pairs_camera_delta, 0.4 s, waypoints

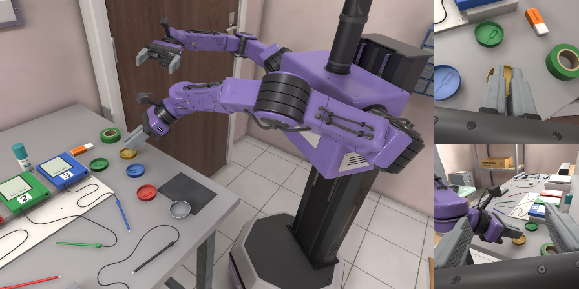R -190 -247 862, -19 63 -75, -97 -24 5, 94. L -253 -5 818, -78 61 17, -29 -58 76, 10. Camera 534, 5 -80 -59

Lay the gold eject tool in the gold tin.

R: position x=+0 y=+0 z=-1 | L: position x=+38 y=-57 z=-55 rotation rx=-0.8 ry=+11.6 rz=+7.4 grip=+39
